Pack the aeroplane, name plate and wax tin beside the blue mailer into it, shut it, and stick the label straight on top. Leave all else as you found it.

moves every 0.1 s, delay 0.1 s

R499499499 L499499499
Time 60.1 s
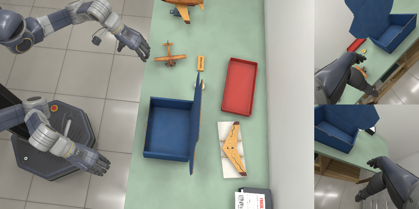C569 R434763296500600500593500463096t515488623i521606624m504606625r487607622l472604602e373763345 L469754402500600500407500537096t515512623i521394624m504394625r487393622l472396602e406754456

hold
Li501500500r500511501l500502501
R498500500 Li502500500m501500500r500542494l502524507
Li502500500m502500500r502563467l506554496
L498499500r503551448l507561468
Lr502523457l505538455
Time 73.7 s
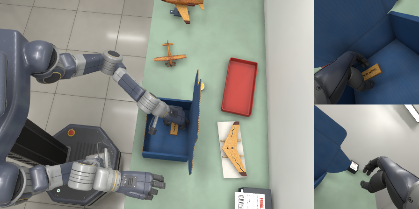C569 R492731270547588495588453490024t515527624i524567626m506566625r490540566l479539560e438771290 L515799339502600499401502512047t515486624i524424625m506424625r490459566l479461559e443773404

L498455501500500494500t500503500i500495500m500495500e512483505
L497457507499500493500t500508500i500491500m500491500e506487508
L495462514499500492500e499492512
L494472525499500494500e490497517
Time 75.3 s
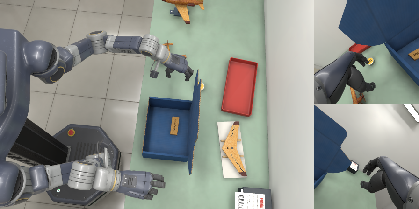C569 R492731271547588495588453490024t515527624i524567626m506566625r490540566l479539560e438771290 L520779389505600499401505512062t515492624i524415625m507415625r490460566l479461560e430766424

L548518497501499502500e532484483
L539515497501500502500e528484484
L528510497e521488485
L514505498
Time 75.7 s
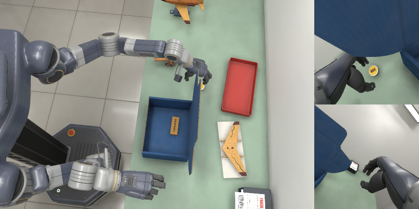C569 R492731270547588495588453490024t515527624i524567626m506566625r490540566l479539560e438771290 L540787388500600500401500512062t515492624i524415625m507415625r490460566l479461560e444759417

hold
L499499499
hold
L499501499
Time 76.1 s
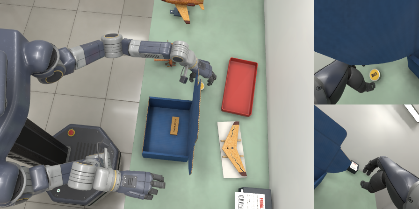C569 R492731271547588495588453490024t515527624i524567626m506566625r490540566l479539560e438771291 L544789388500600500401500512062t515492624i524415625m507415625r490460566l479461560e446758415

L499513499
L499524499
L499524499
L499519499t500494500i500504500m500504500
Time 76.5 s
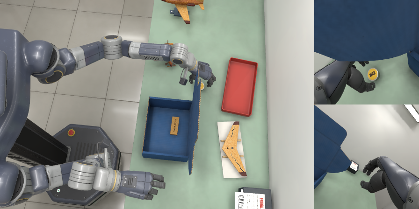C569 R492731270547588495588453490024t515527624i524567626m506566625r490540566l479539560e438771290 L544795388500600500401500512062t515492624i524415625m507415625r490460566l479461560e445761415

L499514499t500493500i500505500m500505500
L499510499i500505500m500505500
L499505499500499500500t500495500i500505500m500505500
Lt500496500i500505500m500505500
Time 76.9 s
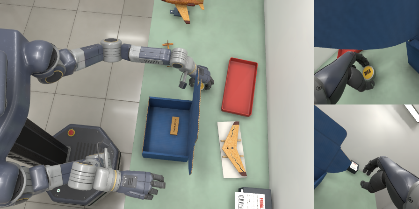C569 R492731271547588495588453490024t515527624i524567626m506566625r490540566l479539560e438771290 L544802388500600500401500512051t515486624i524419625m506419625r490460566l479461560e444764413

L499499499500500500500i500505500m500505500
Lt500497500i500505500m500505500
Lt500501500i500505500m500502500
L499497499t500498500i499501500
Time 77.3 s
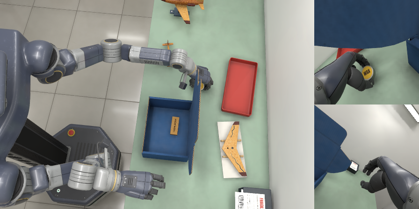C569 R492731271547588495588453490024t515527624i524567626m506566625r490540566l479539560e438771290 L544802388500600500401500511044t515483624i524425625m506424626r490460566l479461560e444764413

L499488499t500491499i499502499m500503499r500500499l500500499
L499477499t501485498i499504499m500506498r500500497l500500497
L498469500t501485498i500506499m500507498l501500497e507486505
L499468500t501485498i499508499m500508498r500500497e507484505
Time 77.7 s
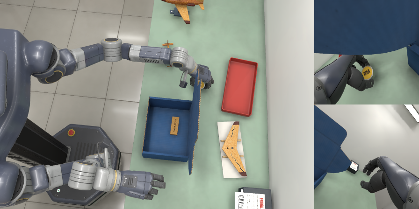C569 R492731271547588495588453490024t515527624i524567626m506566625r490540566l479539560e438771290 L544798388500600500401500511042t515482624i524426625m506425625r490460565l478461558e445762414

L499479499i499508499r500500497l501499498
Ll501500498
Lr500500497l500500498
Ll500500498
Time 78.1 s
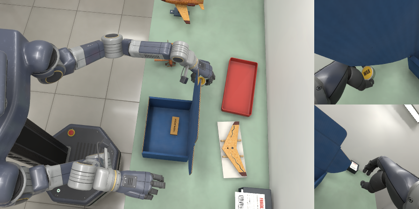C569 R492731271547588495588453490024t515527624i524567626m506566625r490540566l479539560e438771290 L544789388500600500401500511041t515482625i524426625m507425625r490460561l479460555e446758415

L496496500r500499497l500500498
L481484502500500499500
L464472505500500497500r500499498l500499498
L457467505500500497500
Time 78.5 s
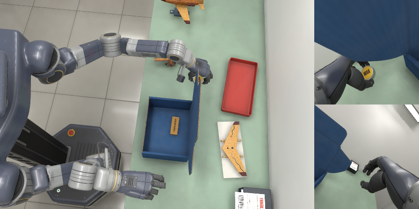C569 R492731270547588495588453490024t515527624i524567626m506566625r490540566l479539560e438771290 L539785388501600500401501511041t515482625i524426625m507425625r490459558l479460553e444759417

L457468501499500497500e479502518
L462474492499500497500r500499499l500499499
L465481482500500498500
L469489469500500498500
